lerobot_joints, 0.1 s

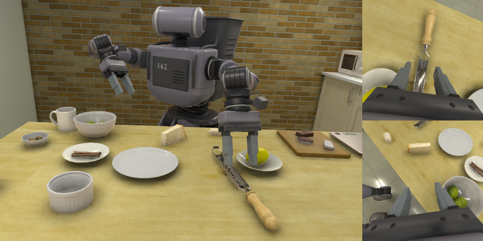R joints 102 10 -88 68 -62 64 -44, 518 75 140, 5 62 -78, 98 10 14, 56. L joints 88 42 -61 32 -127 80 33, 618 583 63, 31 30 -90, 72 -69 2, 54. Torso joints 232. Camera 1197 787 362, -79 -53 -32, -57 82 5
{"right_j1.pos": 102.0, "right_j2.pos": 10.4, "right_j3.pos": -88.4, "right_j4.pos": 67.6, "right_j5.pos": -61.8, "right_j6.pos": 63.8, "right_j7.pos": -43.7, "right_grip.pos": 60, "left_j1.pos": 87.7, "left_j2.pos": 42.1, "left_j3.pos": -61.4, "left_j4.pos": 31.7, "left_j5.pos": -127.0, "left_j6.pos": 80.5, "left_j7.pos": 32.7, "left_grip.pos": 57, "t1.pos": 231.8}

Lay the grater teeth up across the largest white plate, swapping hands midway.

{"right_j1.pos": 102.0, "right_j2.pos": 10.4, "right_j3.pos": -88.4, "right_j4.pos": 67.6, "right_j5.pos": -61.8, "right_j6.pos": 63.8, "right_j7.pos": -43.7, "right_grip.pos": 60, "left_j1.pos": 86.2, "left_j2.pos": 40.6, "left_j3.pos": -61.5, "left_j4.pos": 28.3, "left_j5.pos": -126.8, "left_j6.pos": 77.2, "left_j7.pos": 31.8, "left_grip.pos": 57, "t1.pos": 231.8}
